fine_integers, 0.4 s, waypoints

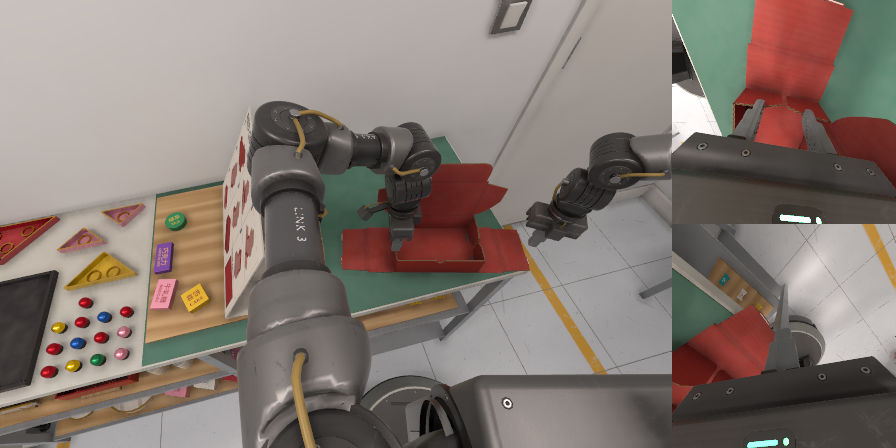R 510 -241 31, -2 4 -100, -33 -94 -3, 0. L 509 123 71, 1 -1 -100, 100 -2 1, 53. Base. Camera 101 247 766, 54 3 -84, 0 -100 -3
51007,-24052,3125,-30629,5191,390,0,50940,12293,7146,22350,21875,92,5344,0,0,0

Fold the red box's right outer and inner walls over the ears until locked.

51165,-24143,2377,-31417,419,113,5,51221,12451,5540,22434,21969,-53,5609,13,0,0
